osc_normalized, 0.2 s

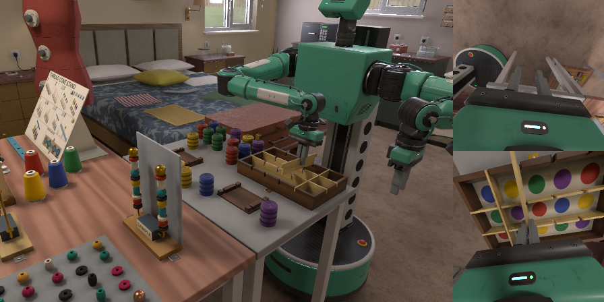R 435 152 91, 9 1 -100, 7 -100 0, 4. L 450 492 150, 0 0 -100, 100 6 0, 32. Base. Camera 1320 802 591, -58 -70 -41, -78 63 4

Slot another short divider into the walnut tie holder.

[0.006, -0.002, -0.088, 0.000, 0.000, 0.000, 1.00, 0.000, 0.000, 0.000, 0.000, 0.000, 0.000, 0.42, 0.000, 0.000, 0.000]
